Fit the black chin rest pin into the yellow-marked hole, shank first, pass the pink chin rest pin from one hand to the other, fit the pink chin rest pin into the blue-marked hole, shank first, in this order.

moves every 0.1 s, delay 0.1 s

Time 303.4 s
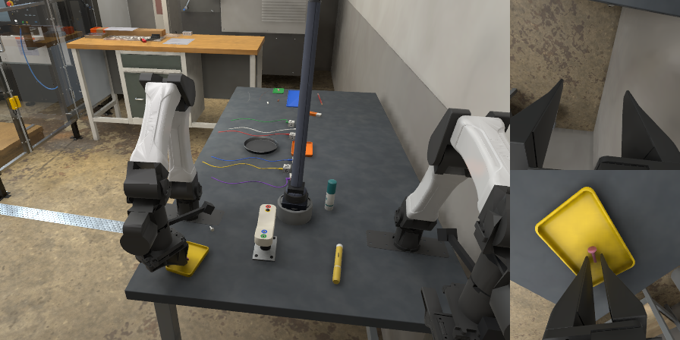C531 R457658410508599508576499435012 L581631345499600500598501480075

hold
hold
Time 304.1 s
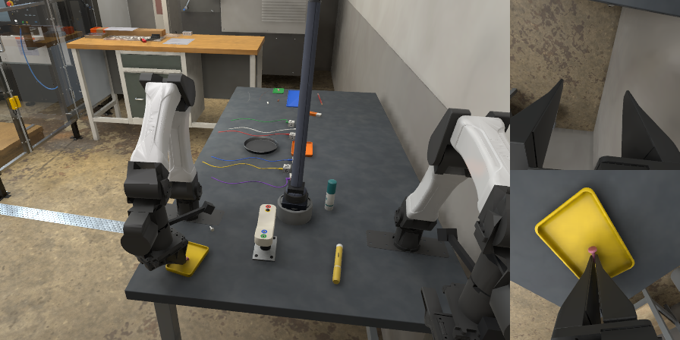C531 R457658410507599508576499435003 L581631345499600499598501479075

R501491500 L466497507490512499500
R504481498500501498500 L460495510488514500494
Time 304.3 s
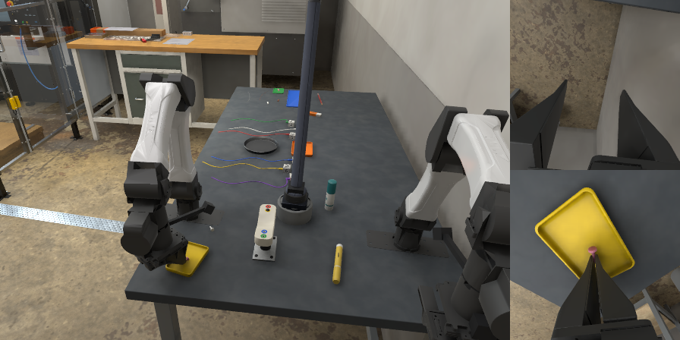C531 R457658410508599508576500435003 L575631346500600495596499473066

R515474493501502493500 L457493515487515501500
R529471488502503488500 L455492518488516501495
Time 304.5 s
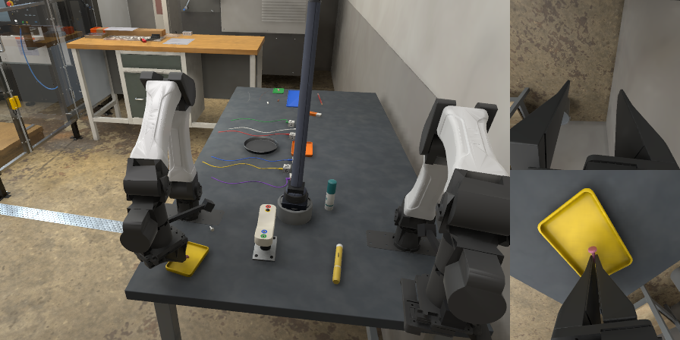C531 R457655410508599508576499435003 L570630348499599489594497466060

R540470485503504483500 L457490519488516502500
R546471483504505481500 L458490520487516503494
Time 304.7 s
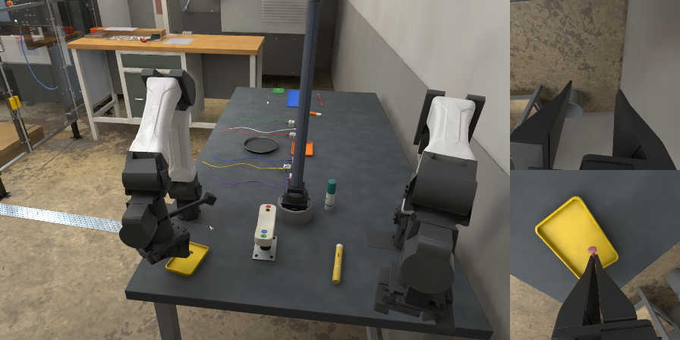C531 R462650407515598509574494433003 L561629351496598482590495457055

R547473484506505481500 L460490522487515504500
R546475486507505481500 L460490525488515504495
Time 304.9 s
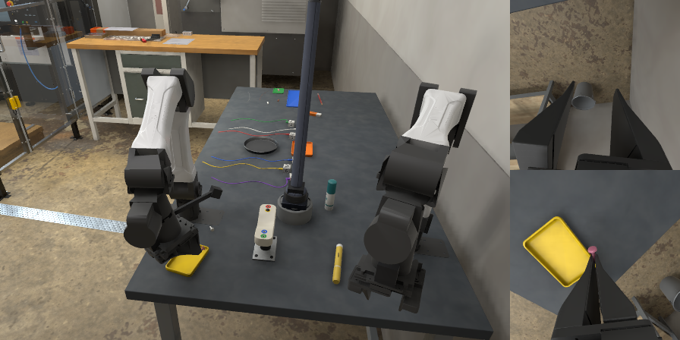C531 R472643403530595511570485431003 L551626356491596473584493446049

R546477488508505481500 L462490529488515505500
R546479489509505481500 L463490533488516506494
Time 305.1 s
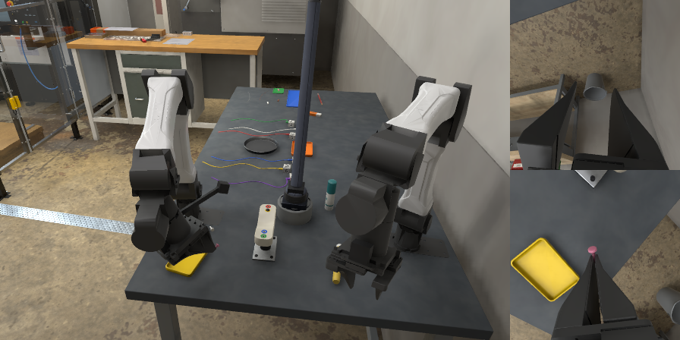C531 R480639401542590514566480428003 L544625361485593467578491438044

R545482490510505481500 L465490535489516507500
R544484491511505482500 L467490537489515508494
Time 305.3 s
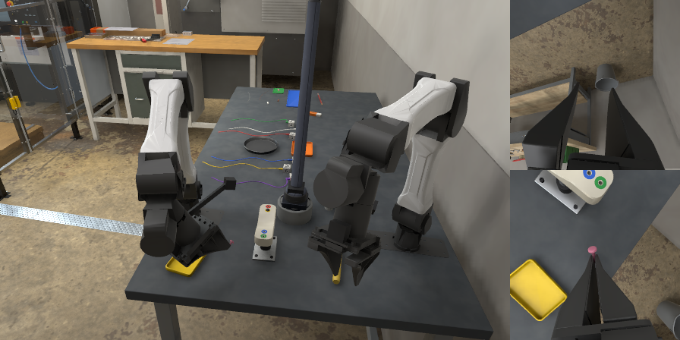C531 R489635399553583518562477425003 L537623367478590462571489431038

R542488491512504482500 L469490540490515509500
R541490490512504483500 L472490542490515509494
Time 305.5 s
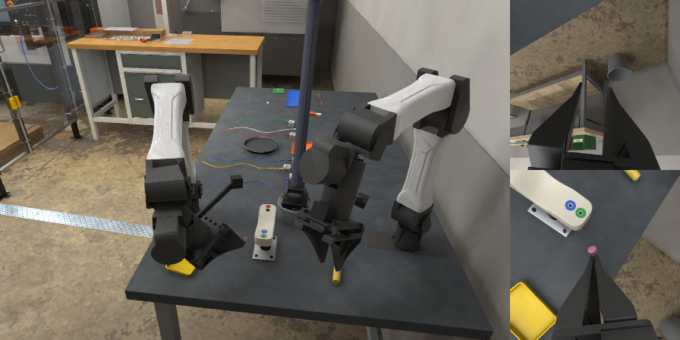C531 R495633398560577521558476422003 L532621373471587460566488426032

R539492490513504483500 L475489543491515510500
R537493491513503484500 L478489543492514510497
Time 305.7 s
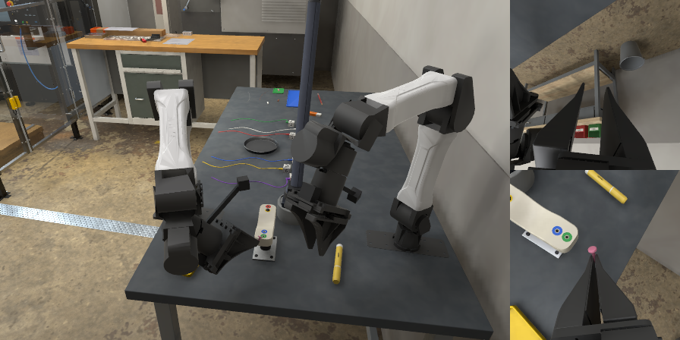C531 R502631396569568525553476419003 L527620381462583458559487420026

R532495494512502486500 L482490539494513510500
R525497496510502490500 L487491531495510508500
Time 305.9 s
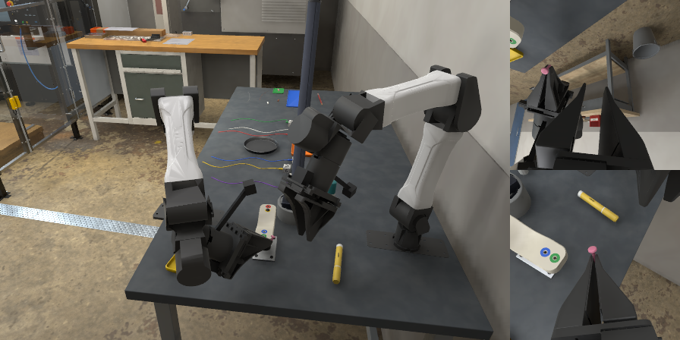C531 R511629394577556530549478415003 L522617391451577459550486415023

R516498497506502494500 L492494519497506505500
R508499498503501497500
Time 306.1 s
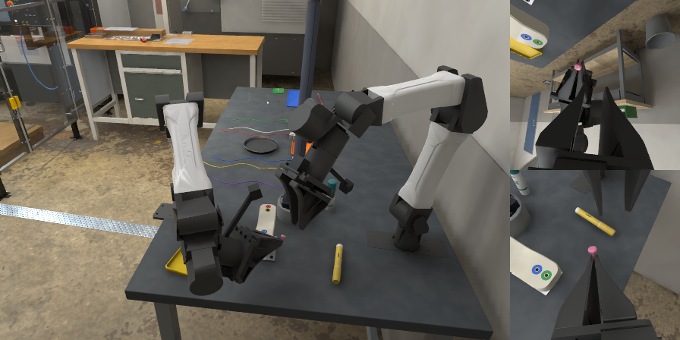C531 R515629394581550532547480414003 L520616396445573460545486412023

hold
hold
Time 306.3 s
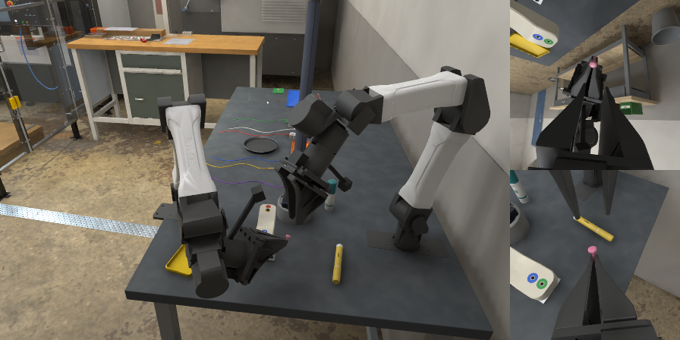C531 R516629394581548532546481413003 L519615398444573461544486411023

R500499499 L498506499498499500500
L496512499497498500496
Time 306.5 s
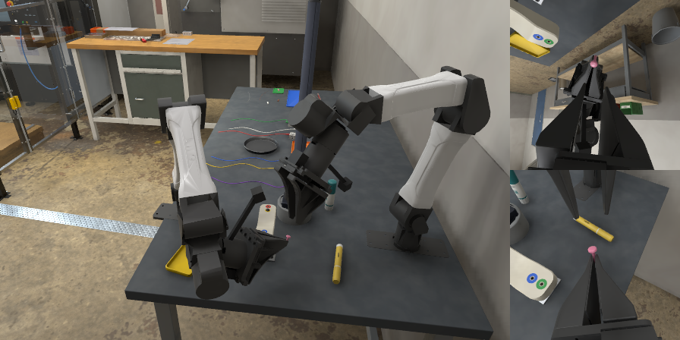C531 R516629394581548532546481413003 L519616398443572461544486411023

L494518499495497499500
L493519498495497500500
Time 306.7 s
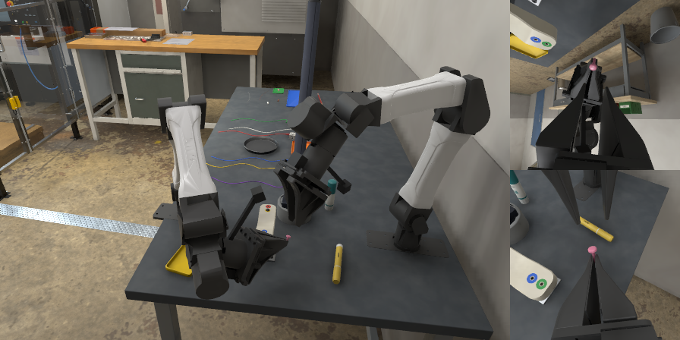C531 R516629394581548532546481413003 L519618398444572459545485412022

L493516496496498500500
L493511495
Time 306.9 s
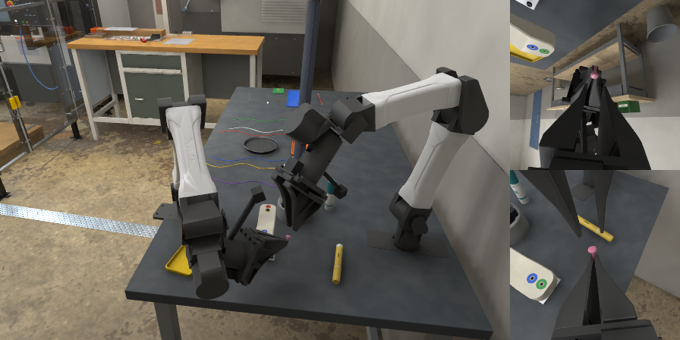C531 R516629394581548532546481413003 L517622397445571455546481413019

L494508496
L496506497
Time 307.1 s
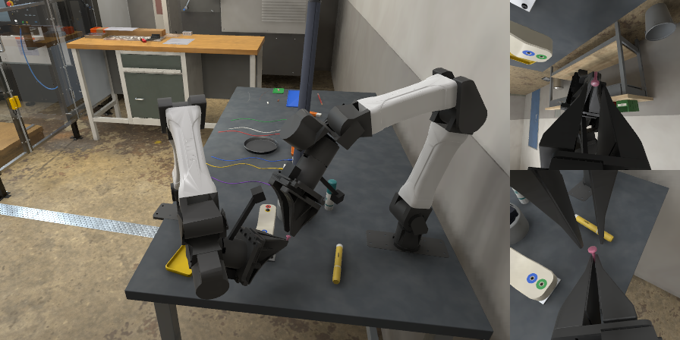C531 R516629394581548532546481413003 L516624396445570454547480414019

hold
hold
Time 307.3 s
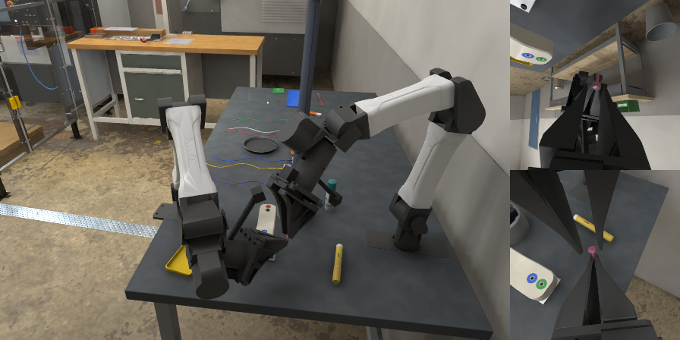C531 R516629394581548532546481413003 L515625396446570454547480414019

hold
L499500499500500500481
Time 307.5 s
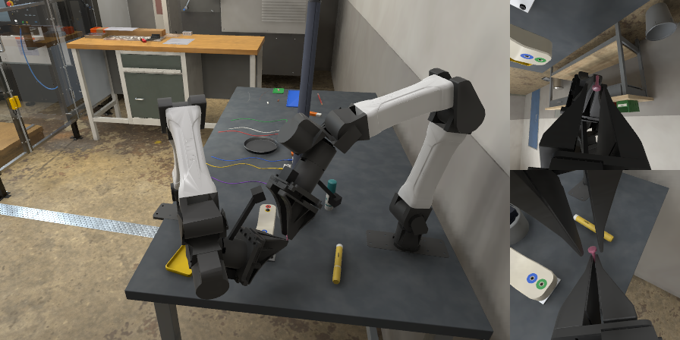C531 R516629394581548532546481413003 L515625396446570454547480414019

hold
hold
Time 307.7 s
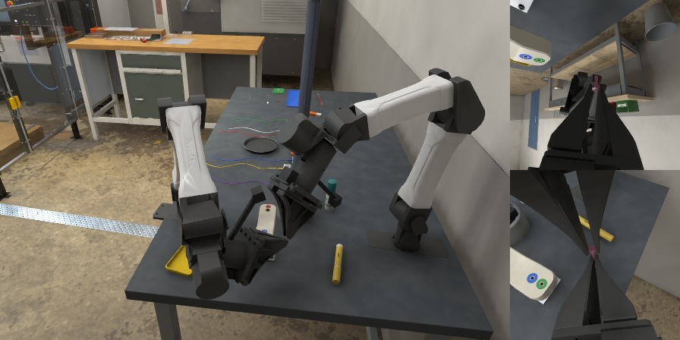C531 R516629394581549532546481413003 L515625396446570454547480414009

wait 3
R501499499500500499514
hold
hold
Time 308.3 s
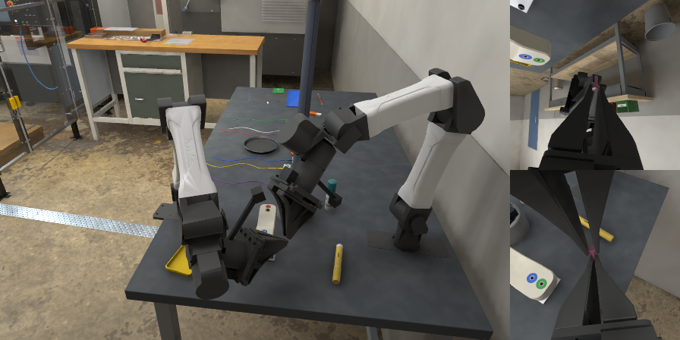C531 R516629394581549532546481413003 L515625396446570454547480414009

hold
hold
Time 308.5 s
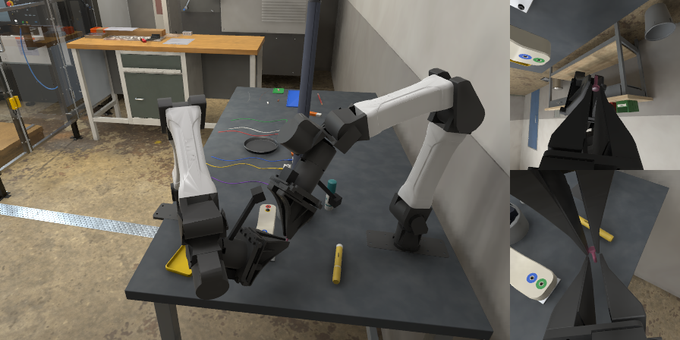C531 R516629394581549532546481413017 L515625396446570454547480414009

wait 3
R492500495
R483499489500501499500 L498500501500501499500
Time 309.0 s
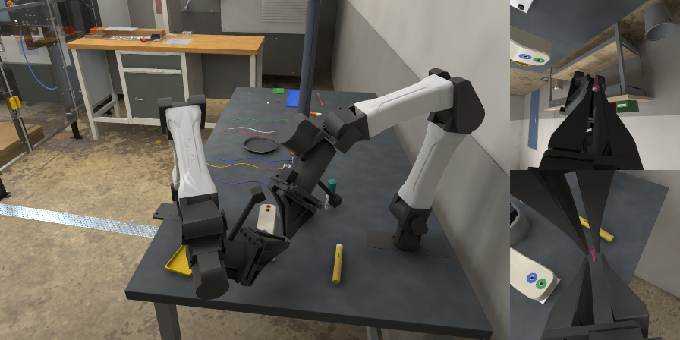C531 R516629393581549532546481413017 L515625396446570454547480414009

R478496482498502499500 L494500504502503496500
R477493477495504500500 L490501507505505492500
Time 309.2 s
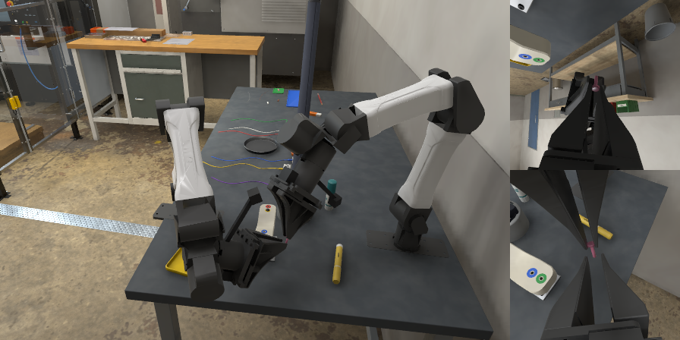C531 R513629392582548532546481413017 L515625396446570454547480414009

R477490472492505501500 L486502510508507488500
R478488470491506501520 L484503513510508485500
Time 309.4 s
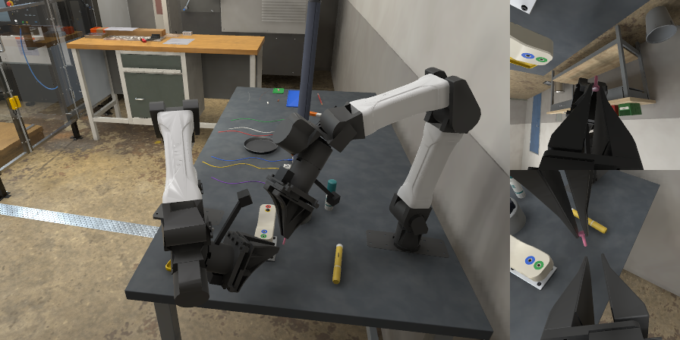C531 R508627386583549527543477412017 L513625397449575459542480412009

R485491479493504501500 L485503515511508484500
R493496491497502501537 L487504516511508484500
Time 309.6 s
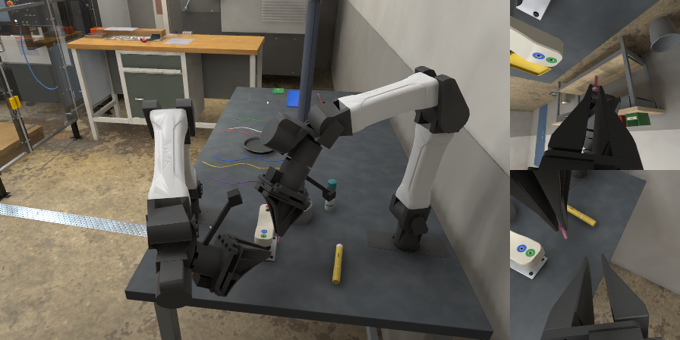C531 R504624381584551521539472412030 L509625400454582466536483408009

L489504517511508484500
R499501500500500501519 L491505517511508484500
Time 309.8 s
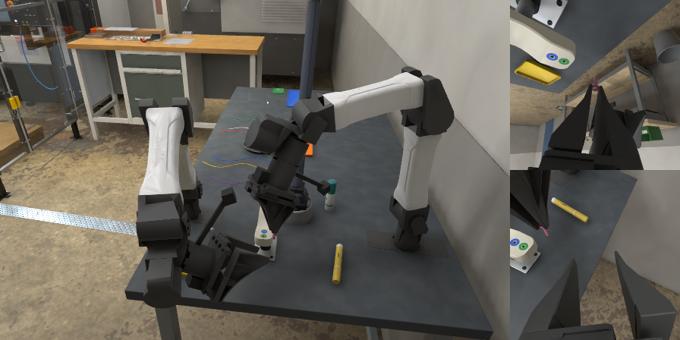C531 R503624380584551520538471412056 L507626402459587472532485406009

L493505516510506486500
L495505513509505489500
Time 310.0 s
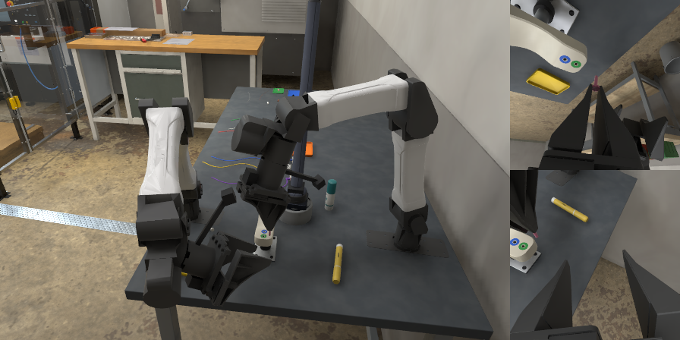C531 R503624379584551519538471412075 L505627405469593482524490404009

L497504508506503493500
hold
